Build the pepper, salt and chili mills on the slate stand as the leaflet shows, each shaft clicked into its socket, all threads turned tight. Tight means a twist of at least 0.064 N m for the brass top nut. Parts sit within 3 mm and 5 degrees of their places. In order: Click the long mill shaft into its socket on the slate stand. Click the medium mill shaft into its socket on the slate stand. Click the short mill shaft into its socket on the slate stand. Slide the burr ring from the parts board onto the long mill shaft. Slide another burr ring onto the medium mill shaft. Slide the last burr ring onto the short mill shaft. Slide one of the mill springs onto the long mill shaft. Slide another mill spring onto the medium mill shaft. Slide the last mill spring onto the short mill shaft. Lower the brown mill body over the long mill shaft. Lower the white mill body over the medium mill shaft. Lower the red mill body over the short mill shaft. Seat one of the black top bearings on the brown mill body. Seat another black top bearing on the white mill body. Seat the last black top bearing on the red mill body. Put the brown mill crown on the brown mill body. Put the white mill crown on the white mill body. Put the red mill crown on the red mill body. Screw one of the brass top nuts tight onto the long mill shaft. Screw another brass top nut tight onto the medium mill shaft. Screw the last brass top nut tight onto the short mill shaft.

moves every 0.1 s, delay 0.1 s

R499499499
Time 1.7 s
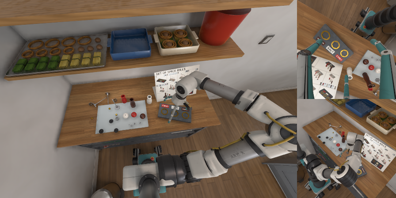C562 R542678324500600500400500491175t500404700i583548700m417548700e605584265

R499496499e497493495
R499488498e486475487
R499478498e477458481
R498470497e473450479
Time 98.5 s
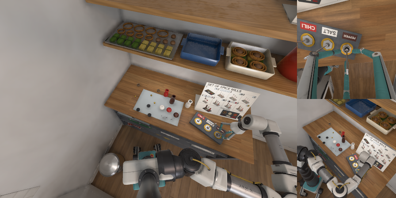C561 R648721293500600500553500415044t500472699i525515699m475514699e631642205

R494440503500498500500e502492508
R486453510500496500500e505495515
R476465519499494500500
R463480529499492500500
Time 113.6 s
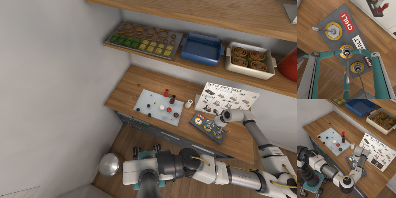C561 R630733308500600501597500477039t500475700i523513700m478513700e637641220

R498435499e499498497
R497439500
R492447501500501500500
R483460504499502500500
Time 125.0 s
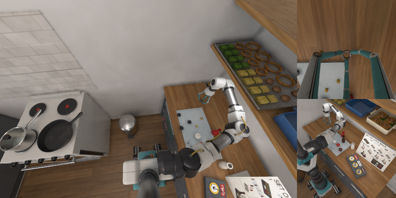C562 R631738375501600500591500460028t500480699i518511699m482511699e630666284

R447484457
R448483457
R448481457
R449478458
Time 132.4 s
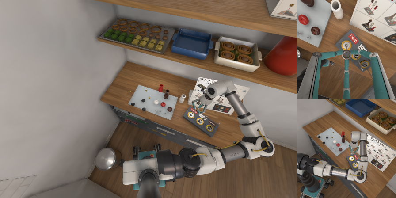C562 R599706338500600500591500459028t500480699i518511699m482511699e639654262

R499499499
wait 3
R499504498
R499510498
R499519498
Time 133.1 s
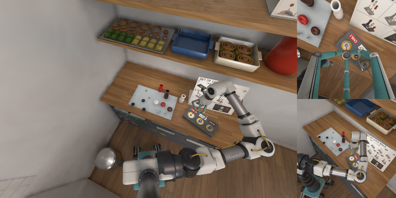C562 R599707338500600500591500459028t500480699i518511699m482511699e639654262

R499526499
R499536499
R499544499
R499550499
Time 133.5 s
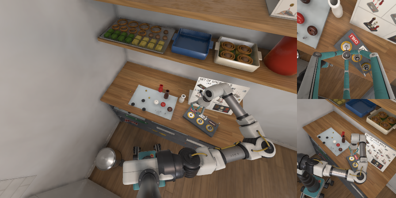C562 R599715338500600500591500459028t500480699i518511699m482511699e639654260

R499550499
R499544499
R498535499
R498524499
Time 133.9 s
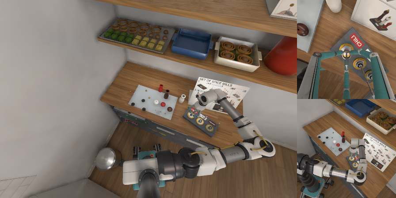C562 R599731338500600500591500459028t500480699i518511699m482511699e639655259

R498515499
R499507499
hold
hold
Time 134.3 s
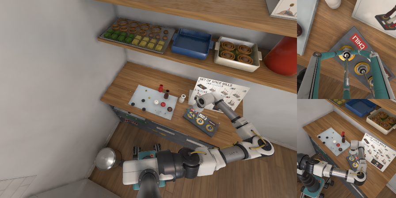C562 R598739338500600500591500459028t500480699i518511699m482511699e639656260

hold
hold
R499499499
hold
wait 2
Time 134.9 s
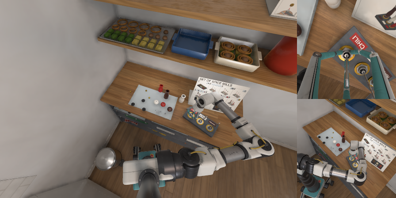C562 R599740338500600500591500459028t500480699i518511699m482511699e639656260

hold
hold
R499499499
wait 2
Rt500506498i491495497m510495497
R499499499500501500500t500499500i500500501m500500501
Ri501501500m499500500
R499497499500500500500t500499500i501501500m498501500
R499486499500499500500t500498500i501501499
R499471499t500497500i502501500m498501500
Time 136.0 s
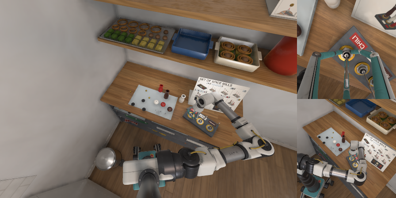C562 R599740338500600500591500458032t500478699i520512700m480512700e639656260

R499452499t500495500i504502500m496502500
R499440498t500496500i504502500
R498433499500501500500t500497500
R496435499500503500500
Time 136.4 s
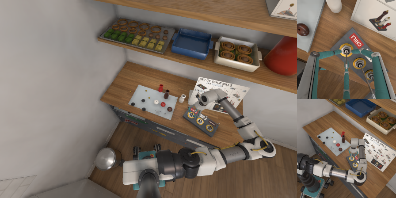C562 R599727338500600500591500459041t500473699i523514700m477514700e639654259

R490446502500507500500m499500500
R482460505499511500500
R470479509499516499500e494510530
R460494511499519499500e491509535
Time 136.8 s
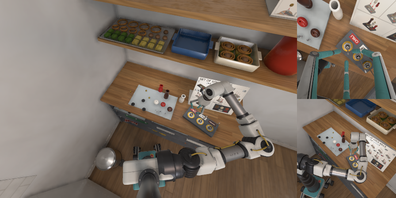C561 R596708339500600500588500453044t500472699i524514700m476514700e638655263

R452508510500522499500e489511535
R449516508500523500500
R449523504500524500500
R450527501500525501500
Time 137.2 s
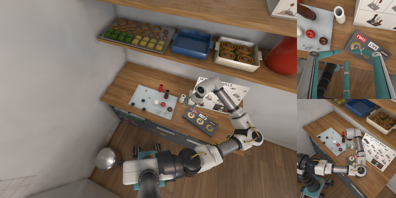C562 R584708342501600500577499436044t500472699i524514700m475514700e635658276

R450530499501525501500
R449531498501525501500
R447533498501525500500
R445534499500524500500
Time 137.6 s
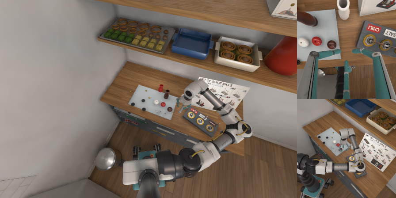C562 R565719343500600500552500415044t500472699i524514700m475514700e630664286

R444534499500522500500
R446533500500520500500
R454527499500515501500
R465520499500510501500
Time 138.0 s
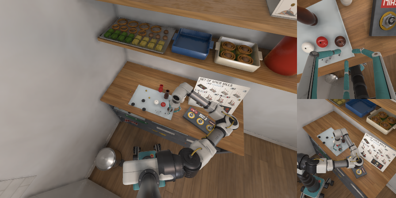C562 R547731343500600500528500404044t500472699i524514700m475514700e621672298

R480511499
R491505499501502500500
hold
R499499498
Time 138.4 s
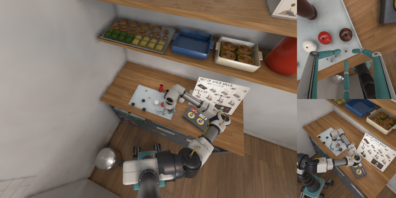C562 R539736343500600500519500402044t500472699i524514700m475514700e616677303

hold
hold
hold
R499510500t500505500i496497500m505498500
R499521500t500510500
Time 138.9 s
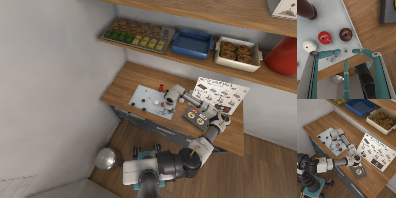C562 R539736343500600500519500402044t500472699i524514700m475514700e617677303

R499527500t500504500i496497500m505498500
R499524500t500504500i496498500m504497500
R499515500i496498500m504497500
R499507499t500503500i496498499m504498499
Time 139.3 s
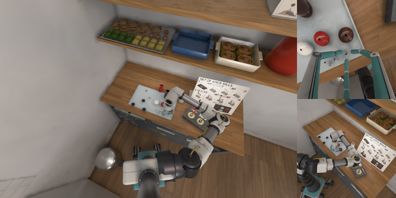C562 R539744344500600500519500402031t500479699i519511700m481511700e616680302

Rt500508498i490495497m509495497
Rt500501500i498499500m502499500
Rt500498501i502501501m498501501
hold
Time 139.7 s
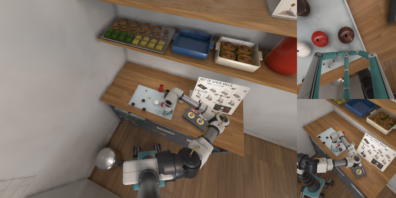C562 R539746344500600500519500402015t500486698i512507698m489507698e616680302

Rt500504501i497498501m503498501
Rt500505500i497498500m504498500
Rt500506500i496497500m504497500
Rt500506500i496497500m505497500
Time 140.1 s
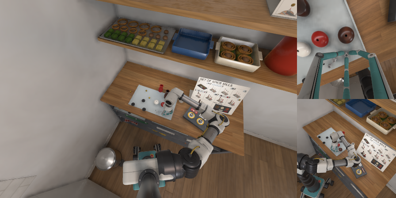C562 R539746344500600500519500402015t500486700i512507700m488507700e616680302

Rt500505500i496498500
Rt500502500i499500500m501499500
Rt500505497i494497497m506496497
Rt500509496i489494495m511493495
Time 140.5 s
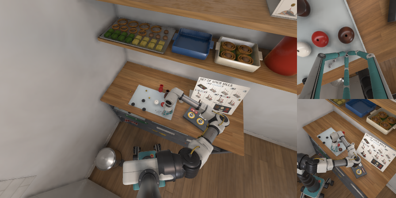C562 R539746344500600500519500402010t500490700i511506700m490506700e616680302

hold
hold
R499486499m511494495
R500475499
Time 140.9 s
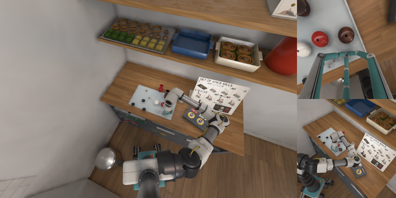C562 R539746344500600500519500402008t500491699i509505699m491505700e616680302

R503466497
R510466494
R524467489
R539468484
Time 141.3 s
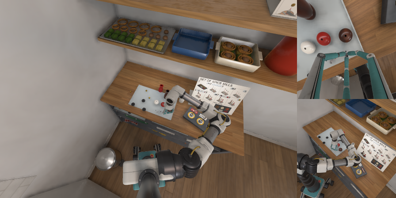C562 R540737343500600500519500402008t500491699i509505699m491506699e618677302

R551469480
R557470477
R558471476
R559472476
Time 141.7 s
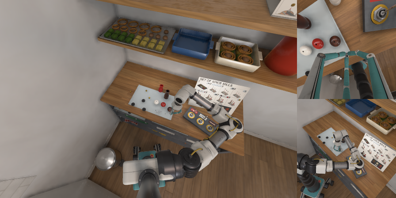C562 R555727338500600501519501402008t500491699i509505699m491506699e628669289

R558472475
R558471476
R558470476
R558470477
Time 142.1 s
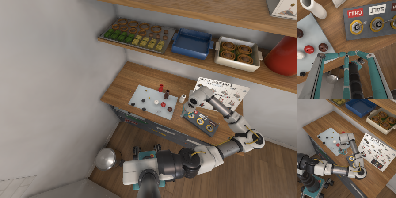C562 R573719331499600501519501402008t500491699i509505699m491506699e638658268

R558469477
R557468477e503472439
R557468476e499477444
R557469476t500507498i490496497m511493496
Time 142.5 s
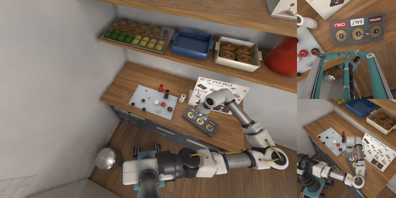C561 R595708322499600500519501402008t500491699i509505699m491506699e640647246

R558471476
R559473476
R558477476
R556482477
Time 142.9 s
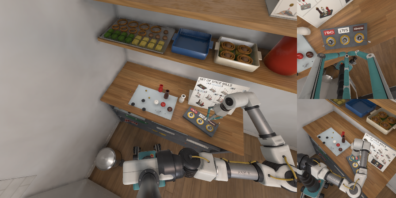C561 R615698315499600500519500402008t500491699i509506699m490506700e639641230

R547488481e494495476
R535494486
R519499492
R508502496
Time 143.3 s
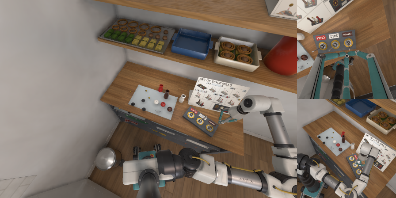C561 R631694309499600500519501402008t500491699i509506699m490505700e636638220

R501503498
R499503499
R499503500
R498502500
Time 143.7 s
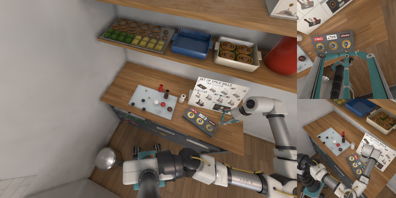C561 R634695307500600500519500402008t500491699i509506699m490505700e636638219

R498502500
hold
hold
hold
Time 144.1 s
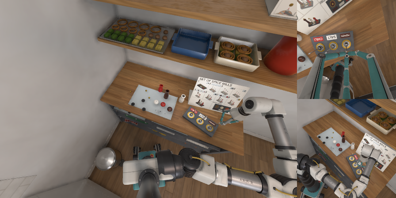C561 R634696307500600500519500402008t500491699i509506699m490505700e636638219

hold
R499503500m512493495
R499508501
R498514501
R498517501
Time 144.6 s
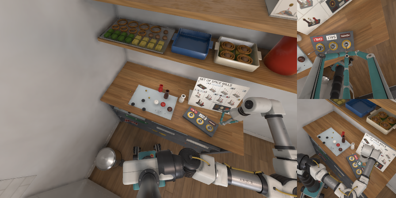C561 R634697307500600500519500402008t500491699i509506699m490505700e636638219

R498525500
R499535500
R499545500e501506500
R499551500
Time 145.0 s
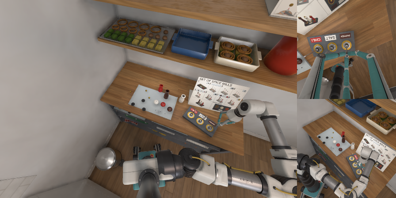C561 R634706308500600500519500402008t500491699i509506699m490505700e636638218

R499554500
R498553499
R499547499
R499537499
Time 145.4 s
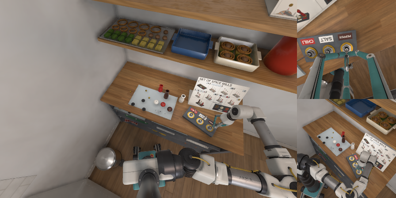C561 R634724308500600500519500402008t500491699i509506699m490505700e636640219

R499526499
R499516499
R498508499
hold
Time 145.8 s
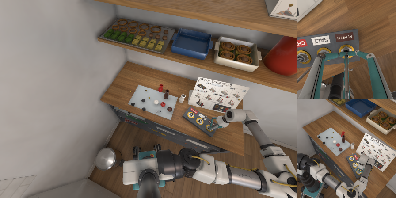C561 R634735308500600500519500402008t500491699i509506699m490505700e637640221

hold
hold
hold
hold
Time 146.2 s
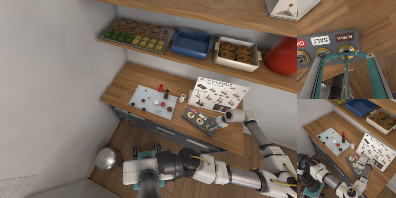C561 R634736308500600500519500402008t500491699i509506699m491505699e637640221

hold
R499499500500501500500t500503499i495497498m506497497
R499499500500502500500t500500499i500500501m501500500e501506501
R499499500500501500500t500499500i501501500m499500500e501506501
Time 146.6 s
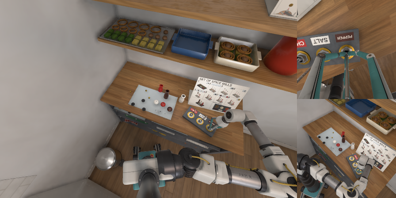C561 R634736308500600500519500402009t500490699i510506699m490506699e637640221

R499497499t500499500i501501500m499501500e500503500
R499485499500499499500t500498500i502501499m498501500e499498499
R499471499t500497500i502501500m498501500e498496496
R499452500t500493500i505503500m495503500e498497494
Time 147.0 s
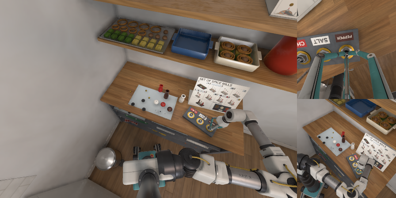C561 R634735308500600500518500402012t500489699i511507699m489507700e637641221

R499439500m496502500e498496494
R499431500e499497496
R498430499e500498500
R495438501500499500500e501498505
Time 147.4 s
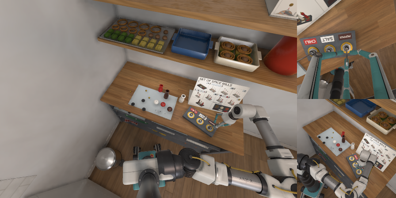C561 R634714308501600500519500402024t500482699i516509699m484509700e636639218

R489448503499498500500e502498510
R477464508499496500500e504501516
R465478512499495500500
R451494518500494500500
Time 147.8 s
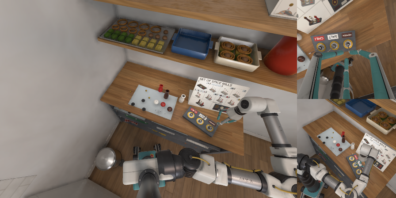C561 R630697310501600500521500402024t500482699i516510699m484509700e636638221

R442506521500494500500
R437515523500493501500
R435520524500493501500
R436523523500493501500
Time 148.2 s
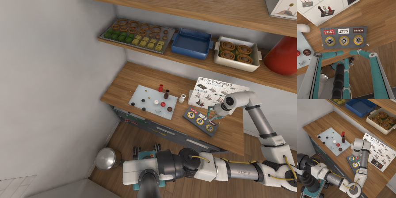C561 R614699316501600500527500404024t500482699i516510699m484509700e639641232

R436524523500493500500
R436524523500492500500
R436524522500492500500
R436524522500491501500
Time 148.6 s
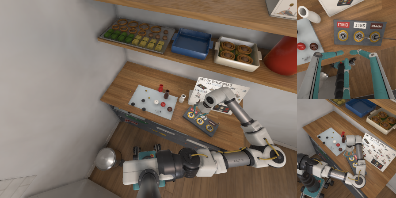C561 R593707324501600500536499407024t500482699i516510699m484509700e640649251

R436523522501492501500e485529561
R436524522501492501500e481529560
R436524522501492500500e476527560
R437525522500492500500
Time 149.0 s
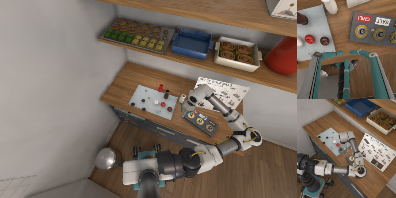C562 R571715332500600500545500410024t500482699i516510699m484509700e635660274

R437525522500492500500
R438526522500493500500
R438527522501494501500
R440526521501495501500
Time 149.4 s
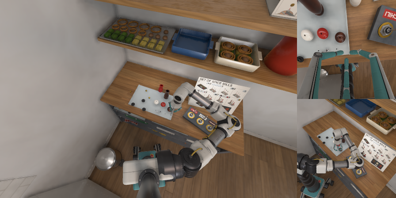C562 R548726341500600499554499416024t500482699i516510699m484509700e624670295

R443525520501495501500
R453521516
R465516512501497500500
R480509506
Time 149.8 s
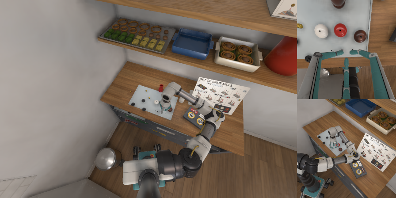C562 R530734347500600499558500418024t500482699i516510699m484509700e610678309

hold
hold
hold
hold
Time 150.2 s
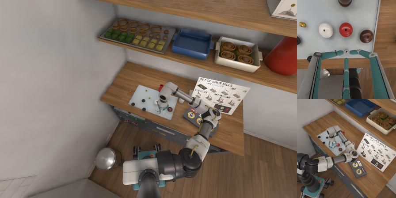C562 R527736349500600500559500419024t500482699i516510699m484509700e606680313

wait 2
R499510498
R498522498
R498528498
R499525498
